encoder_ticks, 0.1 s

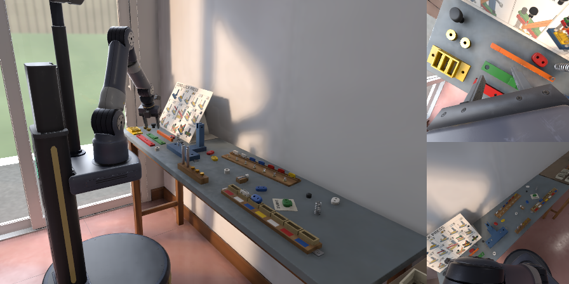R joints -44 31 104 1 27 -3, 383 312 67, 22 22 -95, 71 -70 0, 60. Torso joints 413. Base. Camera -294 -1332 570, 52 79 -32, 84 -55 2
1551,2396,3230,2060,2358,2019,60,413,0,0,2048

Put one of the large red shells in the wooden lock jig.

1567,2402,3205,2038,2402,2078,48,413,0,0,2048
